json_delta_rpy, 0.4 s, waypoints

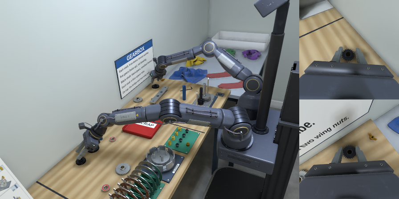R 742 -201 56, 48 -27 -83, -49 -87 0, 41. L 705 629 55, 47 57 -67, 77 -64 0, 42. Base. Camera -97 1165 860, 47 -71 -52, -86 -51 -9

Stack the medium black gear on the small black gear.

{"right": {"position": {"x": 0.0, "y": -0.2, "z": -30.1}, "rotation": {"roll": -0.1, "pitch": -0.6, "yaw": -0.1}}, "left": {"position": {"x": -0.8, "y": 0.7, "z": -28.0}, "rotation": {"roll": 0.2, "pitch": -0.4, "yaw": 0.5}}}
